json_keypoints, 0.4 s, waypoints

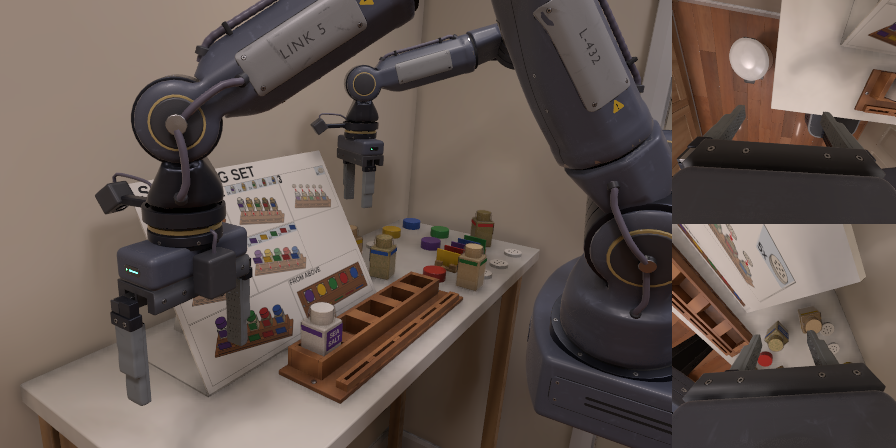R 565 -75 172, -1 0 -100, 86 -52 -1, 66. L 398 515 158, 0 0 -100, 0 -100 0, 110. Base. Camera 59 808 427, 51 -81 -29, -84 -54 3
{"right": {"points": [566.2, -75.5, 291.7, 528.6, -53.0, 172.1, 601.8, -97.3, 171.3]}, "left": {"points": [398.2, 515.3, 277.5, 398.0, 450.3, 157.6, 398.0, 580.3, 157.5]}, "base": [0.0, 0.0, 0.000]}

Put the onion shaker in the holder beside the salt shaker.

{"right": {"points": [604.9, -119.8, 250.7, 565.8, -102.7, 130.7, 644.0, -137.5, 130.8]}, "left": {"points": [398.4, 515.1, 277.6, 398.1, 450.0, 157.6, 398.1, 580.0, 157.5]}, "base": [0.2, -0.1, 0.000]}
